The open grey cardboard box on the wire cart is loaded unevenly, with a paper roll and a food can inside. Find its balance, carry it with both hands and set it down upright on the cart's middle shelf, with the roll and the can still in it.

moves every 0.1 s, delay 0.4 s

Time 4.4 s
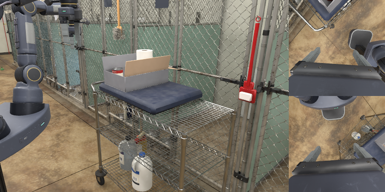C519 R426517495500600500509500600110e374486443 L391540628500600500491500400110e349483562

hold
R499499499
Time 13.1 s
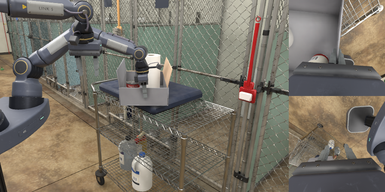C519 R448548465500599514400499506050e379484418 L503594535511599500498500400004e422511547

hold
hold
L498501500500500500524
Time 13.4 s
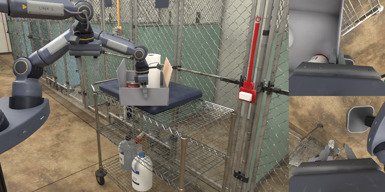C519 R448547466500599514400499506050e379484418 L503595535511599500498500400004e422511547

hold
hold
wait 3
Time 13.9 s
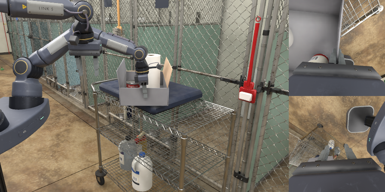C519 R448547465500599514400499506050e379484418 L503595535511599500498500400004e422511547

hold
hold
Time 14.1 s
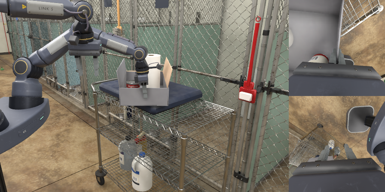C519 R448547465500599514400499506050e379484418 L503595535511599500498500400004e423511547

R499499500499500499500 L498497500
R500499501498496499500 L497486500
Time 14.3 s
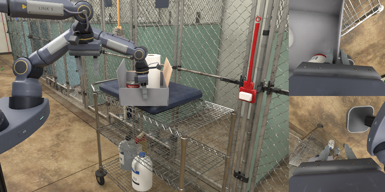C519 R448547466500599514400499506050e379484418 L503595535511599500498500400021e423511547

R501500502496492500500 L496473500500499500503
R503501504495490500500 L495463499498498499500
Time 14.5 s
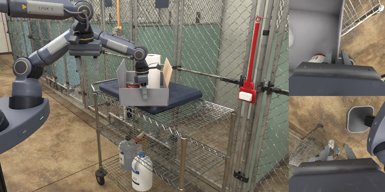C519 R448547466500599514400499506050e379484418 L503595535511599500498500400028e423511547

R504501505495490500500 L493459499496498498506
R504501506495489499500 L489457500493496497500
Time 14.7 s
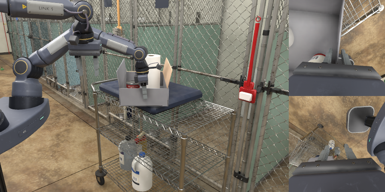C519 R448547466501599514400500506050e379484418 L502595535511599500498500400028e422511547

R505501506494489499500 L484457502490494495504
R506502507494489499500 L477458505487493494500
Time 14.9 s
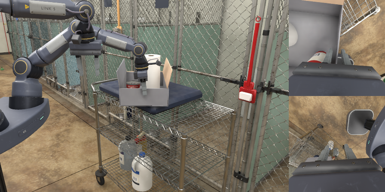C519 R448548466500599510400500498050e381484419 L502588535511599500499500400028e421509547

R506502508494488499500 L473459507486492494503
R508502508495488498500 L470464509486492494500
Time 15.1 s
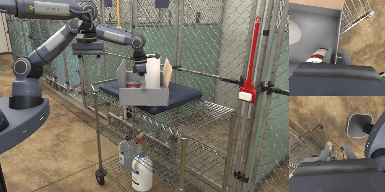C519 R449548467499600508400500493050e383485421 L501581535512599497501497400034e418505548

R510502509494487498497 L467472511486492494500
R513503511494487497500 L463478516486492494500
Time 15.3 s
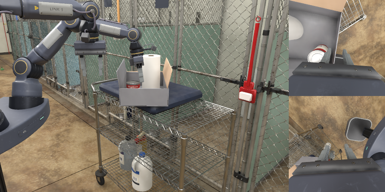C519 R451548469499600502402500483050e386486423 L497570535517598489506488401038e412499552

R516503513494487497500 L460481521486492493503
R518503514495487497500 L459484527486492493500
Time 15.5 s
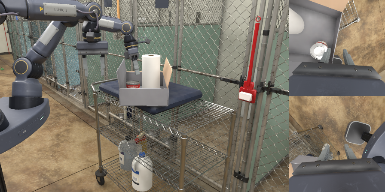C519 R453549471500600498404499474050e388487425 L491562537522595480511477403041e404492557

R519503516495487497500 L461487530486492494500
R521503517495487496500 L467491531486492494500
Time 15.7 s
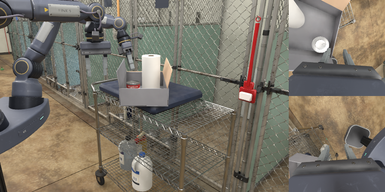C519 R455550473502600494406499465050e391488428 L484557540528592472515467407041e394487563

R523503518494487496500 L473495533486492494500
R524504519494487495500 L477500536486492494500
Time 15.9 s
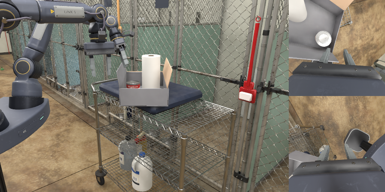C519 R459550476504599490410499456048e394490432 L476553545535587465519457412044e382483567

R523504520495486495497 L480503538486493494500
R523504521496486495500 L481506542486492493500
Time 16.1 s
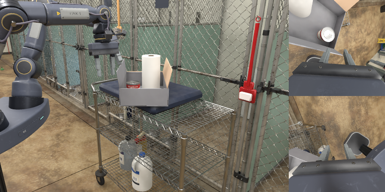C519 R463551479507599487415499448047e397492436 L468551552541581458522447418044e371480570

R524505522496486495500 L483508545486492493500
R523505523496487494500 L486510545486492493500
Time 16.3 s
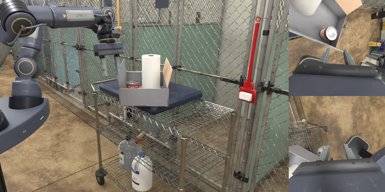C519 R469552483511598483420499440047e401495441 L463550559547575453524438425044e364479570

R522505524496486494500 L488512546486492494500
R520505523496486494500 L491513546486492494500
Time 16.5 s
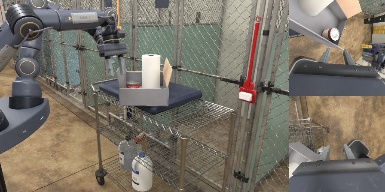C519 R473553486515597482425499434044e403498447 L460551565551569449525432431044e362479571

R518505523497487494497 L494513545487492493500
R515506523497487494500 L498513544487492493500
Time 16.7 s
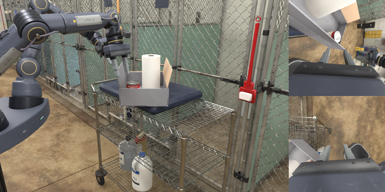C519 R479554492522596480434499425044e406502452 L456553578559559445525422443044e363480572

R513506524497487494496 L502513543486492493500
R510506524498487494500 L506515544486492494500
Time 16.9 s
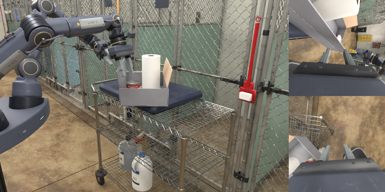C519 R484555498528594480442499418044e408506458 L454556588565550443524415453044e366482576

R507507524498488494500 L509518545486491494500
R505510525498488494500 L512522547486491493500
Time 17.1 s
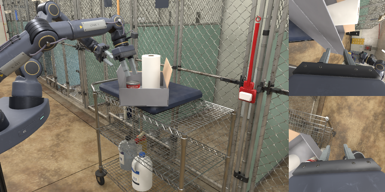C519 R488557503533592480450500413044e409509462 L453559598571541443522410463044e371486581

R503513527499488494496 L514524548486491493500
R502516528499488494500 L515524547486491493500
